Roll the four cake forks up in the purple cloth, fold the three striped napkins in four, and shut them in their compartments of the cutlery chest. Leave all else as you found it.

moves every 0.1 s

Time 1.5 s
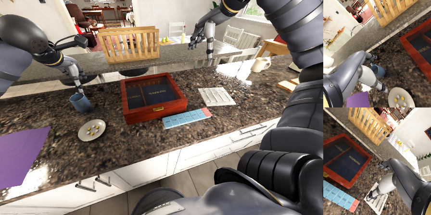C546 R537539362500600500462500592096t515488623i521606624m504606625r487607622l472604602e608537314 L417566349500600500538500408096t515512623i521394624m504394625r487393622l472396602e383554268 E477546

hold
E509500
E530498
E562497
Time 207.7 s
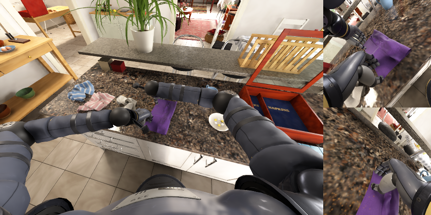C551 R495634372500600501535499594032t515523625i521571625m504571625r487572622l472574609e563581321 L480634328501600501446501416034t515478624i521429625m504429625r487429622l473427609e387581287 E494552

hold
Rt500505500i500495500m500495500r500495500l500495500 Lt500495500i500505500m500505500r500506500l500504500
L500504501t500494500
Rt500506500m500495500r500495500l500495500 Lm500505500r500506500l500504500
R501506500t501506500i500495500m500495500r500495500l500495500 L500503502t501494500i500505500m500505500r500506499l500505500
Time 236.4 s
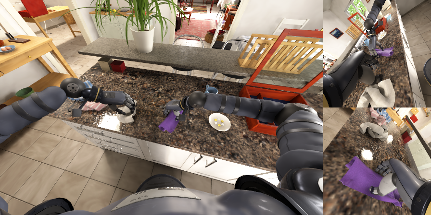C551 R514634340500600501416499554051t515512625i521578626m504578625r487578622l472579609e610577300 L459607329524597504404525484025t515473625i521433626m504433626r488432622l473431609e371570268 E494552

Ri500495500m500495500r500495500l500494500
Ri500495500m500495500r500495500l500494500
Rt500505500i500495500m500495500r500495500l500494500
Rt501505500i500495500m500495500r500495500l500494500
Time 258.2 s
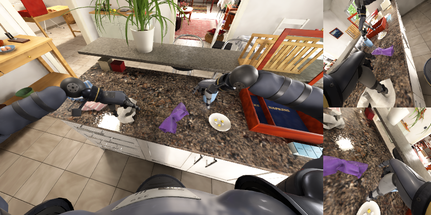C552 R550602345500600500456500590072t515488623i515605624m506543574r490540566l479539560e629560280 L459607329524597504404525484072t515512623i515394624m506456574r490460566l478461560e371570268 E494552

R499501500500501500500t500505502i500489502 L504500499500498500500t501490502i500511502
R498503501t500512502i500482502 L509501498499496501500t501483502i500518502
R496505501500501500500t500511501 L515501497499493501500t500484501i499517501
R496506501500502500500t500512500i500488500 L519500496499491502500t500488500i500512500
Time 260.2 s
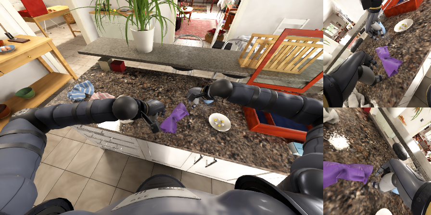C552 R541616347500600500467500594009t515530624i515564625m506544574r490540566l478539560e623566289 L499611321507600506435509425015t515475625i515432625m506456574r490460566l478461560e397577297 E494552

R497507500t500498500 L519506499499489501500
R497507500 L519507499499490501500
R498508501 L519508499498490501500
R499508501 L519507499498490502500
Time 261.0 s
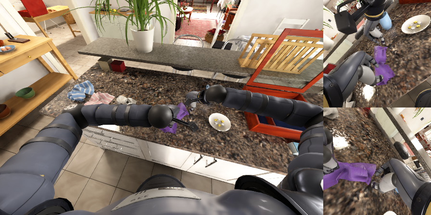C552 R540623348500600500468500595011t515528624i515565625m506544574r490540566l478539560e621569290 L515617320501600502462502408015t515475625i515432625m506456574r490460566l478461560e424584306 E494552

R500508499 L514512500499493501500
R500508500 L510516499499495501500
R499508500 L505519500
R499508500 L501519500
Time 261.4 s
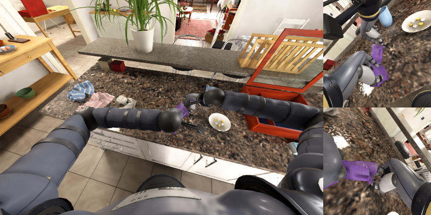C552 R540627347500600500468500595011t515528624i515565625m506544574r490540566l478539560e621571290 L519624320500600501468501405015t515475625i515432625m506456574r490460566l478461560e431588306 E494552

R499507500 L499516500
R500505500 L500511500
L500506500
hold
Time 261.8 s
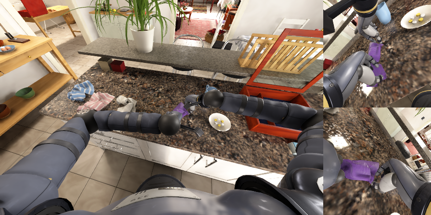C552 R540629348500600500468500595011t515528624i515565625m506544574r490540566l478539560e621572290 L519628320500600501468501405015t515475625i515432625m506456574r490460566l478461560e430590305 E494552

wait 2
R499501500 L500501500
R499502500 L500502500
R500504500 L500504500
R500505501501500500500 L500505500500499499500
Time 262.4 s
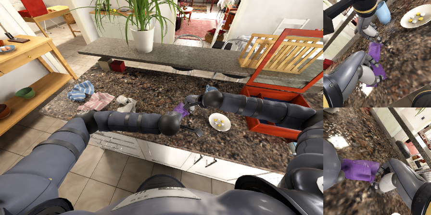C552 R540629348500600500468500595011t515528624i515565625m506544574r490540566l478539560e621572290 L519629320500600501468501405015t515475625i515432625m506456574r490460566l478461560e430591305 E494552

R499506501 L500505500
R499506501 L500506500
R499506501 L500506501
R499505501 L500506501
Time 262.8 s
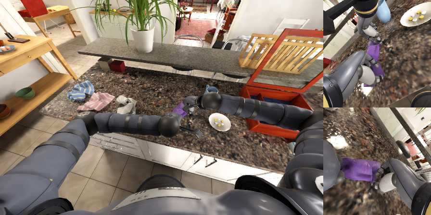C552 R539632348500600501468499595011t515528624i515565625m506544574r490540566l478539560e620574290 L519632320501600501468502405015t515475625i515432625m506456574r490460566l478461560e430592304 E494552

R499504501 L500504500
R500503500 L500503500
hold
hold
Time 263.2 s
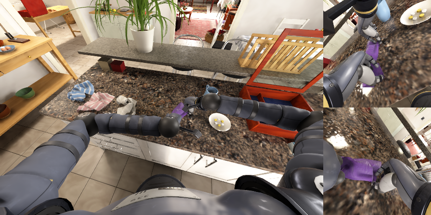C552 R539633348500600501468499595011t515528624i515565625m506544574r490540566l478539560e620574290 L519633320501600501468501405015t515475625i515432625m506456574r490460566l478461560e430593303 E494552

R499500500
hold
L500500500
R500502500 L500502500
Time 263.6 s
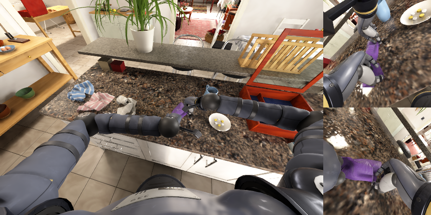C552 R539633348500600501468499595011t515528624i515565625m506544574r490540566l478539560e620574290 L519633320501600501468502405015t515475625i515432625m506456574r490460566l478461560e430593303 E494552

R500504500
R500504500 L500502499
R500505500 L500502500
L500503500
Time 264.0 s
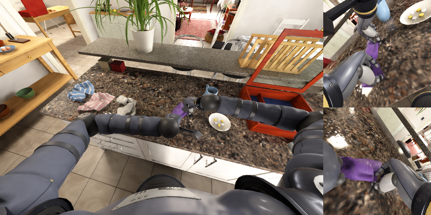C551 R539634349500600501468499595011t514528624i515565625m506544574r490540566l478539560e620575290 L519634320501600501468502405015t515474624i515432625m506456574r490460566l478461560e430593304 E494552

hold
L500504501
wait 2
Rt501504500i501496500 Lt501496500i500503500
Rt501505500 Lt501495500
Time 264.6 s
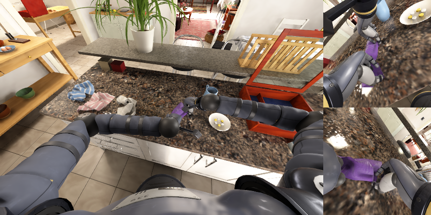C551 R539634349500600501468499595010t514528624i515564625m506544574r490540566l478539560e620575291 L519634320501600501468501405014t514474624i515433625m506456574r490460566l478461560e430593304 E494552

Ri501495500 L499504501i500504500
Rt501505500i500495500 Lt501495500i500504500
Rt501505500i500495500 Lt500495500
Rt501506500i500495500 L500505502i500504500
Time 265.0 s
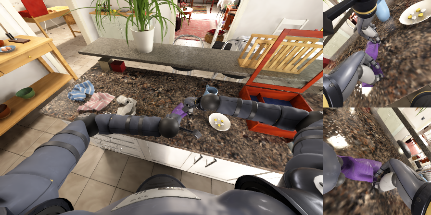C551 R539634349500600501468499595006t514530625i516558626m506543574r490540566l478539560e620575291 L519634320501600501468501405008t514470625i515438625m506456574r490460566l478461560e430593304 E494552

Rt501507500i501495500 Lt500494500i500504501
R501506502t501508499i501495500 Lt501494499
R501506502t501509499i500495500 Lt501493499i500505500
Rt501510499i500495499 L499504503t501493499i501507499
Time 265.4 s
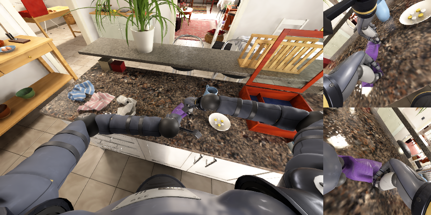C551 R539634349500600501468499595000t514533625i516553626m506543574r490540566l478539560e620575291 L519634321501600502468502405000t514464624i516442626m506456574r490460566l478461560e430593304 E494552

Ri500495499 L499504502i501507499
R501505502t501510499i501495499 L499505501t500497500i501506499
Rt501510499 Lt500497500i501505499
Rt501510499 L499505500i501505499
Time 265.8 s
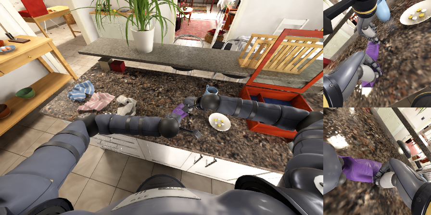C551 R539634349500600501468499595000t514537626i517550625m506543574r490540566l478539560e620575291 L519634321501600502468502405000t515461624i516446626m506456574r490460566l478461560e430594304 E494552

Rt501509497i500496498 Lt500496500
Rt501514496i501491497m500500498r500500498l501500498 Lt500499500
Rt502519494i502486494m500500497r500500497 Lt501496499
Ri502487495m500500497l501500497 Lt501492497i502511496m500500498r500499498l501499498
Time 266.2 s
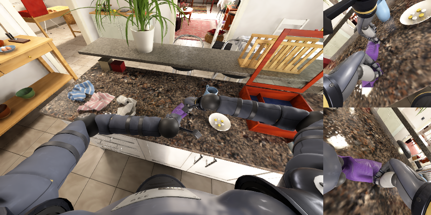C551 R539634349500600501468499595000t514538626i517550625m506544572r490540564l479539558e620575291 L519634321501600502468502405000t515461624i517446626m506456574r490460566l478461559e430594304 E494552

Rm500500497r500500497 Lt501489496i502513495m500500497r500500497
Rm500500497r500500497l500500497 Lm500500497l501499497
Rm500500497 Lm500500497r500500497
Rm500500497r500500497l500500498 Lm500500497r500500497l500500498
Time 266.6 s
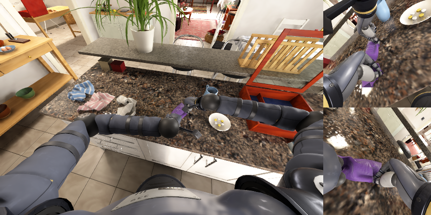C551 R539634349500600501468499595000t514538626i517550625m506544568r491540561l479539555e620575291 L519634321501600502468502405000t515461624i516447626m506456570r490460562l479460556e430594304 E494552

Rm500500497l500501498 Lm500500497l500500498
Rm500500497r500501497l500501498 Lm500500497r500500497l500500498
Rm500500497l500501498 Lm500500497l500499498
R501506501l500501498 Lm500500497r500499497l500499498
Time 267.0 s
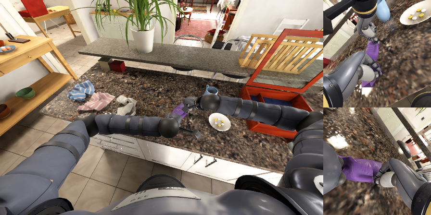C551 R539634349500600501468499595000t514538626i517550625m506544565r491541558l479541553e620575291 L519634321501600502468502405000t515461624i516447626m506456566r490460559l478459554e430594304 E494552

Rm500501498r499501499 Lm500500497r500499497l500499498
Rr499501499 Ll500499498
R501505501l500501499 Lm500499498r500499498l500499498
Rr500501499
Lr499499499
Rr500501499 Lr499498499
R501506501
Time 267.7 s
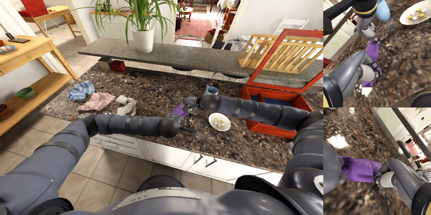C551 R539634349500600501468499595000t514538626i517550625m506545563r490543556l478542551e620575291 L519634321501600502468502405000t515461624i516447626m506455563r490457556l478458551e430594304 E494552

Lr500499500
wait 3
Rt503526491i504480491r500500501l500499501 Lt502482493i504519492m500500501r500500501l501501501
Rt504535486i506471485m500500501 Lt503473488i505528486
Rt504537484i506470483 Lt504472487i506530485
Rm500501500r500501500l501500500 Lm500500499r500500499
R501504502t505536484m500500499 L499504501l500499499
R501503502 L499503500
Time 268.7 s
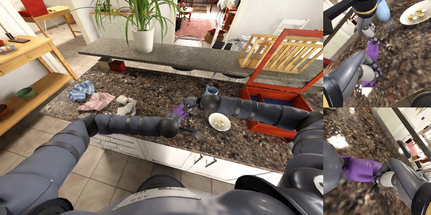C551 R539634349500600501468499595000t514540626i517551626m506545563r490543557l478541552e620575291 L519634321501600502468502405000t515461624i517447626m507455563r490457556l478458551e430593304 E494552

R500502503r500500499 L499502500
R500500503 L499500499
R499498503 L499498499
R498497503 L500496499
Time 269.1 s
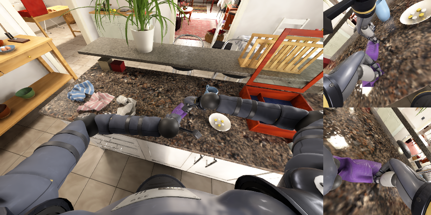C552 R538633349500600501468499595000t514540626i517551626m506545563r490543556l479541551e619575290 L519633320501600501468501405000t515461624i517448626m507455563r490457556l478458551e430593303 E494552

R498495503 L500495499
R499494503 L500494499
R499493503 L500494499
R498493503 L500493499
